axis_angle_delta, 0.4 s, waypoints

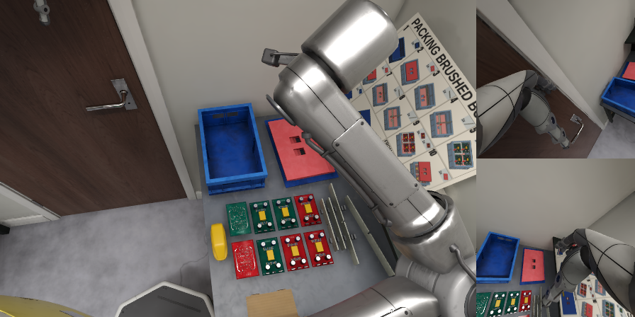R 610 -298 1341, -1 0 -100, 100 0 -1, 104, tips 9 -10 133, 25 112 135, 7 113 135, -11 113 131. L 650 221 1406, -1 -1 -100, -100 0 1, 104, tips 9 10 133, 25 -112 135, 6 -113 135, -11 -113 131. Base. Camera 216 -272 1766, 46 14 -88, 29 -96 0

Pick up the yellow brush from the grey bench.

right position: -1.1 -0.7 0.4; rotation: 0.44 -0.89 -0.11 0.6; thumb: 0.0 0.0 0.0
left position: -1.1 -0.7 0.7; rotation: 0.53 -0.84 -0.14 0.6
base: 1.8 1.7 2.3
